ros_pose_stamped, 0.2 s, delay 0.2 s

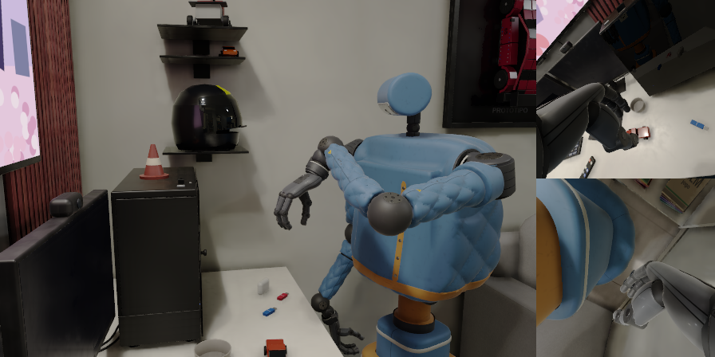R -12 -275 497, -84 41 -34, 31 -15 -94, 35, tips 17 21 124, 26 72 125, 6 72 124, -15 73 121. L 422 -59 1090, -1 0 -100, -100 8 1, 43, tips 17 -17 124, 26 -77 125, 6 -77 125, -15 -77 121. Camera 1023 883 1386, -48 -86 -16, -87 48 0
right_pose: {position: {x: -0.0123, y: -0.2748, z: 0.4967}, orientation: {x: -0.696, y: -0.434, z: 0.304, w: 0.485}}
right_gripper: {position: 0.0352}
right_thumb: {thumb_x: 0.0171, thumb_y: 0.0207, thumb_z: 0.1239}
right_index: {index_x: 0.0259, index_y: 0.0724, index_z: 0.1246}
right_middle: {middle_x: 0.0056, middle_y: 0.0723, middle_z: 0.1245}
right_ring: {ring_x: -0.0149, ring_y: 0.0726, ring_z: 0.1212}
left_pose: {position: {x: 0.4219, y: -0.0588, z: 1.0901}, orientation: {x: 0.679, y: -0.734, z: -0.004, w: 0.001}}
left_gripper: {position: 0.0433}
left_thumb: {thumb_x: 0.0172, thumb_y: -0.0170, thumb_z: 0.1236}
left_index: {index_x: 0.0262, index_y: -0.0766, index_z: 0.1250}
left_middle: {middle_x: 0.0056, middle_y: -0.0769, middle_z: 0.1246}
left_ring: {ring_x: -0.0153, ring_y: -0.0774, ring_z: 0.1211}

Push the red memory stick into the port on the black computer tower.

right_pose: {position: {x: -0.0124, y: -0.2746, z: 0.4964}, orientation: {x: -0.696, y: -0.434, z: 0.304, w: 0.485}}
right_thumb: {thumb_x: 0.0172, thumb_y: 0.0207, thumb_z: 0.1240}
right_index: {index_x: 0.0257, index_y: 0.0728, index_z: 0.1251}
right_middle: {middle_x: 0.0056, middle_y: 0.0728, middle_z: 0.1251}
right_ring: {ring_x: -0.0150, ring_y: 0.0725, ring_z: 0.1212}
left_pose: {position: {x: 0.4128, y: -0.0796, z: 1.0662}, orientation: {x: 0.653, y: -0.757, z: -0.005, w: 0.001}}
left_gripper: {position: 0.0435}
left_thumb: {thumb_x: 0.0173, thumb_y: -0.0168, thumb_z: 0.1236}
left_index: {index_x: 0.0263, index_y: -0.0762, index_z: 0.1247}
left_middle: {middle_x: 0.0056, middle_y: -0.0771, middle_z: 0.1247}
left_ring: {ring_x: -0.0157, ring_y: -0.0775, ring_z: 0.1211}
